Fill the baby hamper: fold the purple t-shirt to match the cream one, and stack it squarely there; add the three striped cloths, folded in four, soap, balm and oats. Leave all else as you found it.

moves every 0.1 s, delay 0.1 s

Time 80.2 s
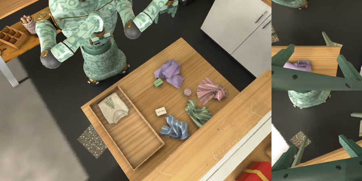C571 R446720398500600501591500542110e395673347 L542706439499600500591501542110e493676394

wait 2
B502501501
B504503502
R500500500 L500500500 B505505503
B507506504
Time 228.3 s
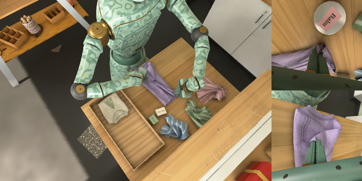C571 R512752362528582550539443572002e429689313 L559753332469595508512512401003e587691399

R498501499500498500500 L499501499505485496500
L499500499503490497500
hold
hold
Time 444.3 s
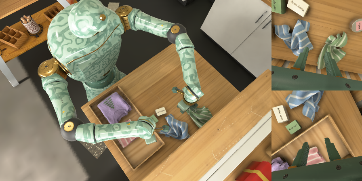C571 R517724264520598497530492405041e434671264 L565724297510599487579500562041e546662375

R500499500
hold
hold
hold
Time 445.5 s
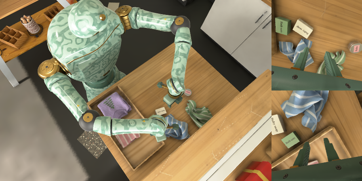C571 R530737267514599494531490405036e449676274 L547730307511598486574501567041e551660385

R511513503 L482507500
hold
hold
hold
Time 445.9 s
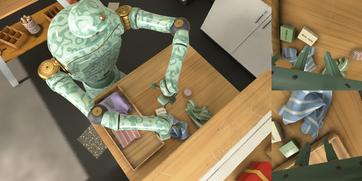C571 R534742268512599492531489406033e456680281 L541733307511598486573501568041e550661384

hold
hold
R500501501499506500497
R501502501498512500495
R502504501498514500500
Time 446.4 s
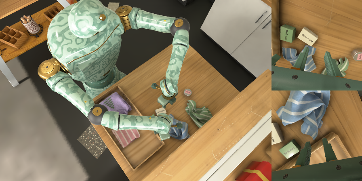C571 R535743268512599491526488404028e456680281 L541733307511598486573501568041e550661384

R501505501498514500500
R501506502497514501500
R501505502497514501495 L499499500
R502505503497514500500
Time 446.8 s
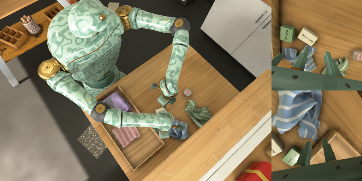C571 R535745268508598485505484401023e458681284 L541733307511598486573501568041e550661384

R501505502497514500497
R501504501498513500500
R501502501498512500500
R500501501498508500500
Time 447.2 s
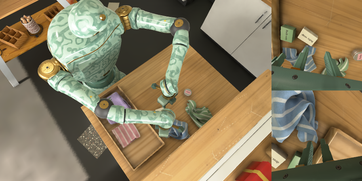C571 R536747269505598480485481403020e462683289 L541733307511598486573501568041e550661384

R499500501499503500500
hold
hold
R500499500
R500501500
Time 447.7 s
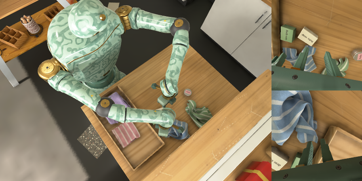C571 R536747269504598479480480404020e462683290 L541733307511598486573501568041e550661384

R500504500
R499506499
R499505499
R499505500
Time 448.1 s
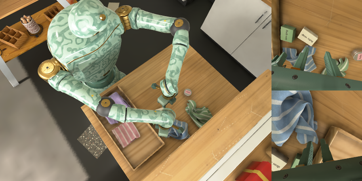C571 R536749269504598479481480404020e463684291 L541733307511598486573501568041e550661384

R500505500
R500505500
R499505500
R499505500
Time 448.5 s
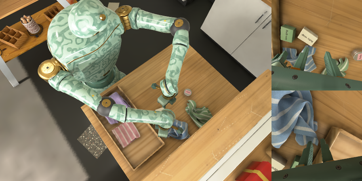C571 R536752268504598479480480404020e463686292 L541733307511598486573501568041e550661384

R499505499500500500497
R500505499500500500497
R500505500
R500504500500500500497
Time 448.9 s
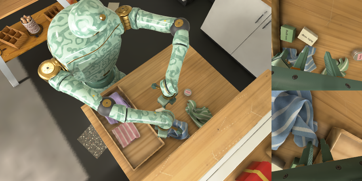C571 R536754268504598479481480404020e463688292 L541733307511598486573501568041e550661384

R499504500500500500497
R499504500
hold
R500500500
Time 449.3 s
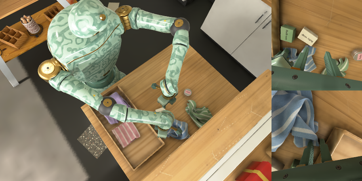C571 R536756268504598479481480404017e464689293 L541733307511598486573501568041e550661384

hold
hold
R500499501500499500495
R500499501500499500491
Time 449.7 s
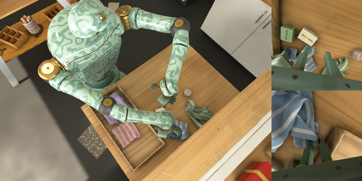C571 R536756268504598479481480404017e464689293 L541733307511598486573501568041e550661384

R499499500499500500500
R499499500499500500495
hold
hold
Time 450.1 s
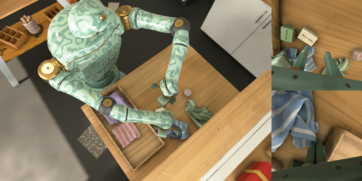C571 R536756268504598478481479404002e464689293 L541733307511598486573501568041e550661384

hold
R501496501502500498500 L502499502500492502497
R501493501503500496500 L504499503499484503496
R501489501504500495500 L506500504499482503500
R501488502505500495500 L507500505499482503500
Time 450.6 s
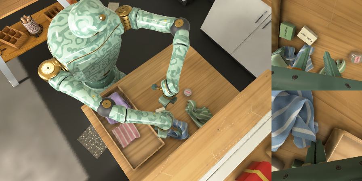C571 R536755268506598480481482404002e462688290 L542733307510599487565503576037e550662384

R502488502504499495500 L507499505499482503500
R502490502504499495500 L506499504500482503500
R501493501505499494500 L505499503500483503497
R501495501506500493500 L504499502500484502500
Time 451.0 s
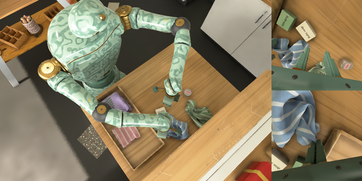C571 R537751269514598486481489403002e458686284 L545733309508599489542506590037e551663386

R500496501506500493500 L505500502500484502500
R500496501506499493500 L505500501500484502500
R500496501506499493500 L504500500500484502500
R500496501506499493500 L504500500500484502500
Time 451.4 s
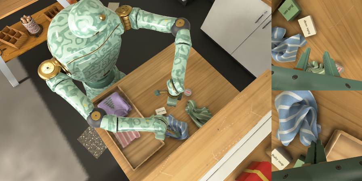C571 R537749269523597495481499402002e453687278 L548733310507599491519507598034e552664386

R500497500506499493500e487510490 L504500500500484502497
R500497500506499493500 L504500500500484502500
R500497500505499493500 L504501499500484502500
R500497501505499493500 L503501498500484502500
